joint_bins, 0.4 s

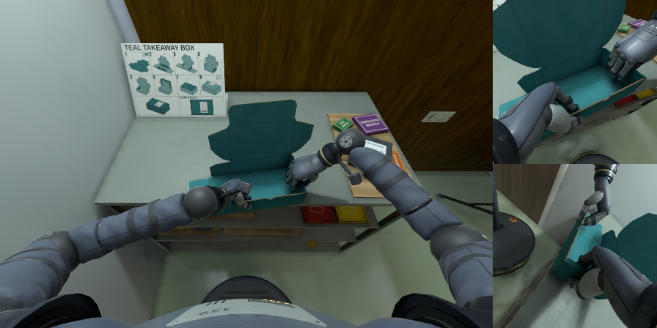R joints 30 40 -38 93 -98 81 112, 463 -181 837, 0 0 -100, -12 99 0, 4, tips 14 38 122, 20 57 123, 5 58 123, -12 59 120, -27 61 109. L joints 29 34 -67 122 17 -67 89, 397 -6 853, -12 -50 -86, -99 -2 14, 0, tips 15 -34 124, 20 -48 125, 5 -48 125, -13 -47 122, -27 -49 110. Torso joints 736. Base. Head 0 54. Camera 123 0 1438, 59 0 -81, 0 -100 0

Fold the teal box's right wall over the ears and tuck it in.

128 128 128 128 128 128 128 0 127 120 132 128 131 130 128 131 130 128 128 129 128 128 128 128 128 128 128 128 128 128 41 128 136 128 129 115 129 128 117 128 128 116 128 128 117 128 128 128 128 128 128 128
